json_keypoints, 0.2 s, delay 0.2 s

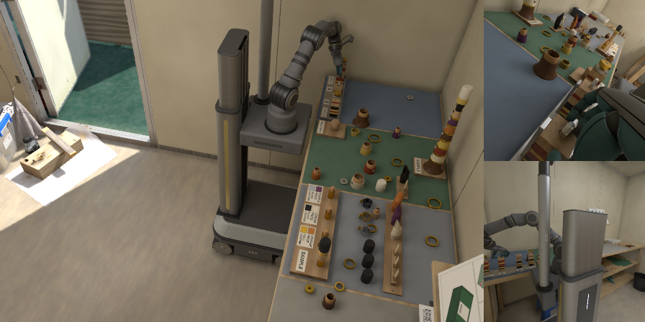R 278 366 108, 27 6 -96, 10 -99 -4, 27, tips 13 12 91, 13 66 92, 5 37 59. Base. Camera 268 -1530 1318, -18 69 -70, 97 25 1
{"arm": {"points": [245.7, 358.4, 223.1, 275.9, 389.4, 108.8, 280.4, 342.8, 106.9], "thumb": [12.7, 12.2, 90.9], "index": [13.1, 66.2, 91.7], "middle": [5.3, 36.9, 59.5]}, "base": [0.0, 0.0, 0.000]}

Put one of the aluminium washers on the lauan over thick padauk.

{"arm": {"points": [296.8, 357.5, 251.9, 324.9, 393.6, 138.7, 338.2, 350.0, 137.3], "thumb": [12.9, 13.1, 90.9], "index": [13.0, 65.5, 91.6], "middle": [5.3, 36.8, 61.7]}, "base": [0.0, -0.1, 0.000]}
